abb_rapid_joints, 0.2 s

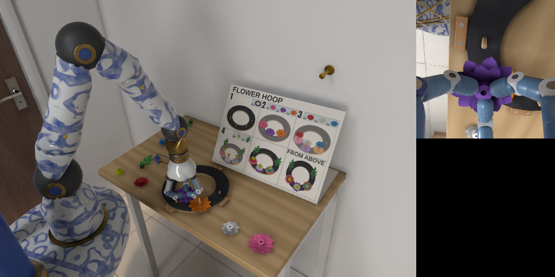R joints 59 19 15 135 -11 26 7, 286 -224 60, 0 0 -100, 76 -65 1, 15, tips 0 -18 132, 12 7 132, -12 7 131. Torso joints 517. Base. Camera -391 -595 777, 77 32 -56, 33 -94 -8
MoveAbsJ [58.5,19.0,15.1,135.4,-11.2,26.4,6.5], vmax, fine, tool0;
g_MoveTo 14.7;
Set_thumb [0.0,-17.9,131.7];
Set_index [12.0,7.5,131.7];
Set_middle [-12.3,6.8,131.1];
Set_torso [517.0];
Set_base [0.0,0.0,0.0];

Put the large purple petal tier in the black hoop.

MoveAbsJ [58.8,19.0,15.4,135.4,-10.8,26.7,6.1], vmax, fine, tool0;
g_MoveTo 0.5;
Set_thumb [0.0,-5.1,123.4];
Set_index [-5.9,-3.5,116.8];
Set_middle [3.9,-2.0,117.8];
